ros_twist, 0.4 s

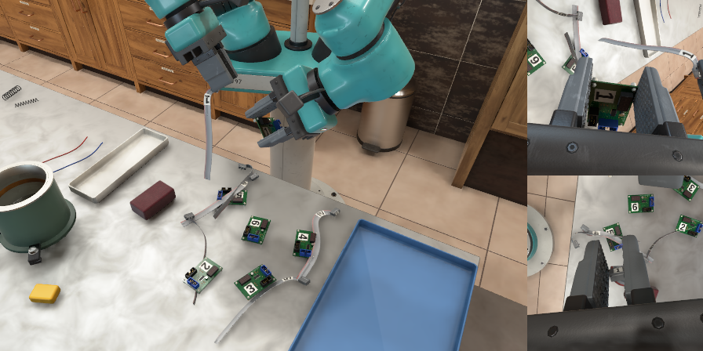R 618 -70 1064, 18 51 -84, 98 -3 19, 16. L 689 10 1026, 4 -79 -62, -64 -50 59, 39. Camera 1184 95 1395, -72 -13 -68, -16 99 -1

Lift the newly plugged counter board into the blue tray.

right_twist: {linear: {x: 0.004, y: 0.193, z: -0.015}, angular: {x: 0.00, y: -0.01, z: 0.01}}
right_gripper: {position: 0.007}
left_twist: {linear: {x: 0.039, y: -0.022, z: 0.055}, angular: {x: -0.38, y: 0.99, z: 0.69}}
left_gripper: {position: 0.026}
